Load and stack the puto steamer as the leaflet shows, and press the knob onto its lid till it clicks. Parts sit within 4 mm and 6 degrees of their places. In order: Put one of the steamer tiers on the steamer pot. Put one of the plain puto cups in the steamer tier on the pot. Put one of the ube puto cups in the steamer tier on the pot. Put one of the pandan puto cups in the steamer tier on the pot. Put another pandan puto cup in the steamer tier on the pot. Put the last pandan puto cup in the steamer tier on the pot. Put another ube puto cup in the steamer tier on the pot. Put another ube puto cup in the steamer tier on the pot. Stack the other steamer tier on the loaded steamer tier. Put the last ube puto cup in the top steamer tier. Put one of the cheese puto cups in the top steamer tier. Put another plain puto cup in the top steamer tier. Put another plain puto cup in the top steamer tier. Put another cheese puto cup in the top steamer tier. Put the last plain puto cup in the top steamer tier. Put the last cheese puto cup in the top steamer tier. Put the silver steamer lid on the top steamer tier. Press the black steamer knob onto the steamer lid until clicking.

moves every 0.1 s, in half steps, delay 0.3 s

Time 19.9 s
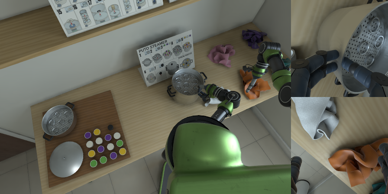C565 R654740387501600507521493598126t500425646i512574647m488574647e646658318 L579750371467586538442450564002t500510643i512491645m488490645e546706277

Lt500518502i500483502m500483502
Li500484502
Lt500512501m500489501
Li500494500
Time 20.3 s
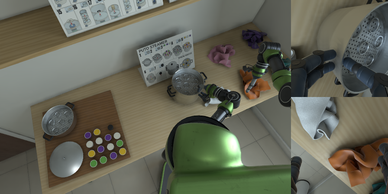C565 R654740387501600507521493598126t500425646i512574647m488574647e646658318 L579750371466586538442449564016t500516644i512484645m488484645e546706277

Lm500497500
hold
L498498499
hold
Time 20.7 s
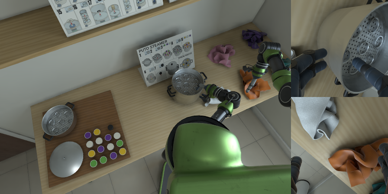C565 R654740387501600507521493598126t500425646i512574647m488574647e646658318 L579750371466586538442449564044t500531645i512470647m488471647e546706277

L498486499
L498466499
L485446493501498498500
L460432480501494498500
L426436464501486496500
L396454450499478492500
